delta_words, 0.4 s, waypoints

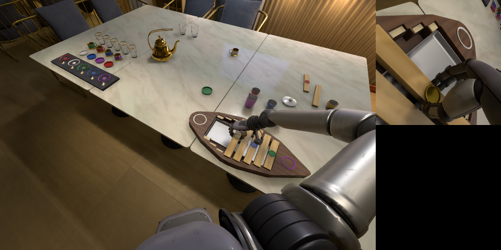R 239 622 369, 12 99 -6, -83 13 55, 28, tips 13 18 104, 18 59 105, 4 60 106, -8 34 55. Base. Head -15 55. Camera 675, 0 82 57, 100 0 0

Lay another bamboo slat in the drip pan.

R right 0 open 11t498494500i500505500m500505500r500500500 B500500500
